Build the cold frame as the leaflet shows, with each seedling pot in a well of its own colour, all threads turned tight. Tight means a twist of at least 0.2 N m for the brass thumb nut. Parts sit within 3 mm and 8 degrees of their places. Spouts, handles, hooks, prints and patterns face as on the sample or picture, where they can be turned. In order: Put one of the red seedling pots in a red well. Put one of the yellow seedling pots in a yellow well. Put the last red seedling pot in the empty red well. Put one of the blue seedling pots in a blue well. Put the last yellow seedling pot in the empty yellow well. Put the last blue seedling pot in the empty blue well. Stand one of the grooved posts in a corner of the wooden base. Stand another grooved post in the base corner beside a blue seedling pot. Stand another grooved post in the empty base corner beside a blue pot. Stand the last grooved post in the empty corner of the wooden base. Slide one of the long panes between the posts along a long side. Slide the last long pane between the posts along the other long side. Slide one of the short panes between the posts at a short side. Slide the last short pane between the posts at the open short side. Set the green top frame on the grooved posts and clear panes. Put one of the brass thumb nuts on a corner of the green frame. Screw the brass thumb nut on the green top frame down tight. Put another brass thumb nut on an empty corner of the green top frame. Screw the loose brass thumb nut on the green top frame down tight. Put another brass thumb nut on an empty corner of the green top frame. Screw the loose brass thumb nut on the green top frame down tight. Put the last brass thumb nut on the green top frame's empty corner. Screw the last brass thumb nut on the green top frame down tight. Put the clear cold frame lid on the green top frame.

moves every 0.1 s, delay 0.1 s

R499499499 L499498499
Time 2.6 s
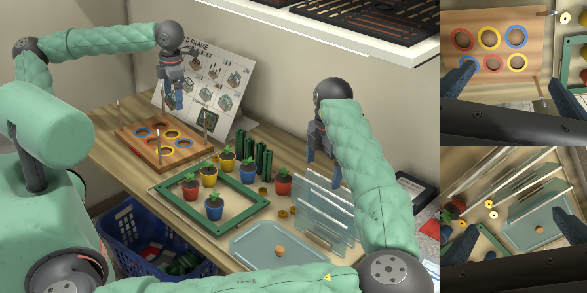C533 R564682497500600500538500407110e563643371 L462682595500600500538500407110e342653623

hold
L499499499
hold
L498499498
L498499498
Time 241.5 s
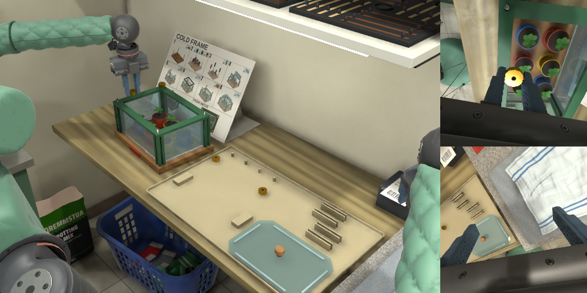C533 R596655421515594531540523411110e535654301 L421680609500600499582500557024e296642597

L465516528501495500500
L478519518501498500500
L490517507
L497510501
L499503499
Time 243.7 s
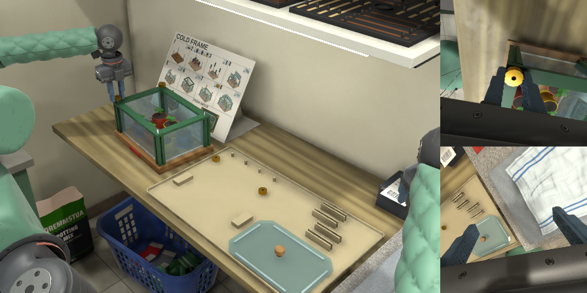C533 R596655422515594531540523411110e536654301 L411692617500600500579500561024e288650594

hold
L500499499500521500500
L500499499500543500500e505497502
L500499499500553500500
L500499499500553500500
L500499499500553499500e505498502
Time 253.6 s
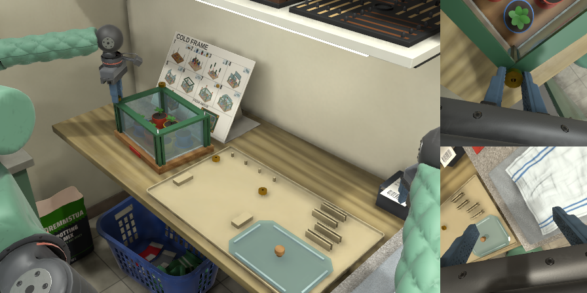C533 R596656421515594531540523411110e536654301 L411693618500600500458500409024e288652595

L499499500500557499500
L499499500500558499500
L499499500500556500500e504498502
L499499500500556500500
L500499500500556499500
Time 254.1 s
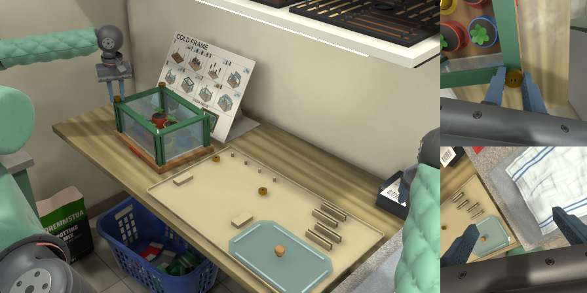C533 R596655421515594531540523411110e536654301 L411693617500600500400500500024e288652595

L500499500500557499500e505498502
L500499500500556499500
L500499500500557499500
L500499500500556499500
L500499500500552499500e503497501
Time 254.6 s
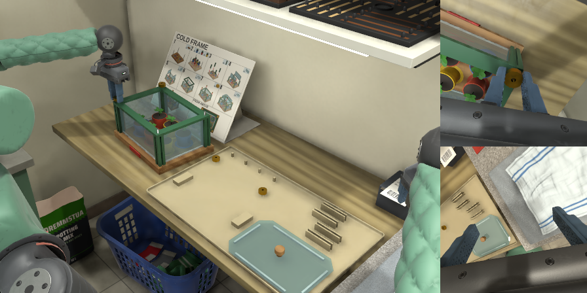C533 R596655422515594531540523411110e536654301 L411693618500600500440500580024e288653595

L500499500500531499500
L501499500500512499500
hold
hold
L499499499500500500500
hold
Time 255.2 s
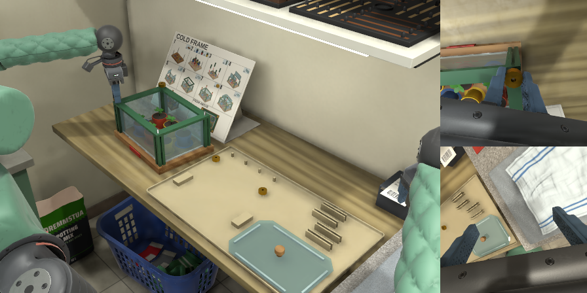C533 R596655422515594531540523411110e536654301 L411693618500600500465500594024e288653595

hold
hold
L499499499500500500500
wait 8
L499499499500500500511
hold
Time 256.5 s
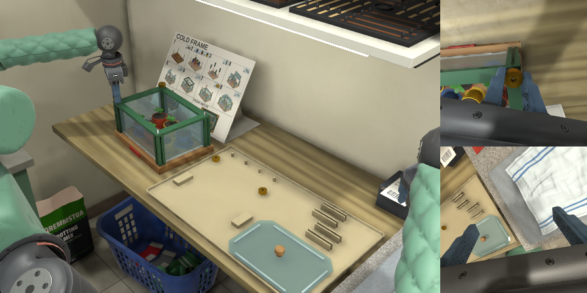C533 R596655422515594531540523411110e536654301 L411693618500600500465499594024e287653595

hold
hold
L499498500500488500500
L500498500500469499500
L501499500500455499500
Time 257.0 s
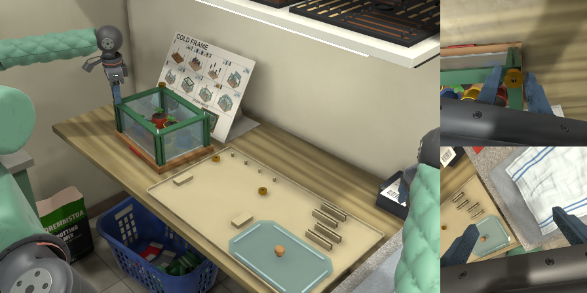C533 R596655421515594531540523411110e536654301 L411693618500600500455500589035e287653595

L500499500500447500500e504496502
L499499500500445500500
L499498499500443500500
L499499499500443500500e505496502
L499499499500443500500
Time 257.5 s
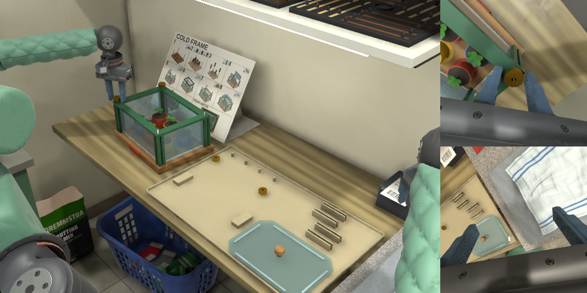C533 R596655421515594531540523411110e535654301 L411693618500600500401500513035e288653595

L499498499500443500500
L499499499500444500500
L499499500500443500500e505497502
L499499500500443500500
L499498500500443500500e503494501
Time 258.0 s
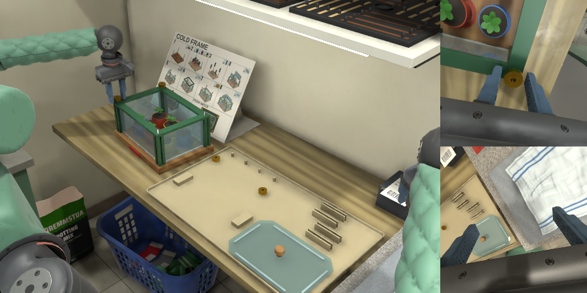C533 R596656422515594531540523411110e536654301 L411693618500600500446500416035e288652595

L499499499500443500500
L499498499500443500500
L499499499500443500500
L499499500500444500500e505496502
L499499500500443500500
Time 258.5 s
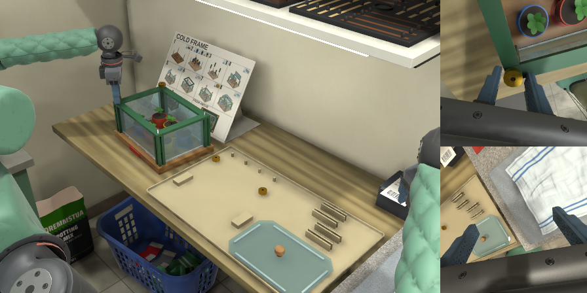C533 R596655421515594531540523411110e536654301 L411693618500600500534500406035e288652595

L499498499500442500500
L499499499500443500500e505497502
L499499499500443500500
L499499500500444500500
L499499500500442500500e502496501
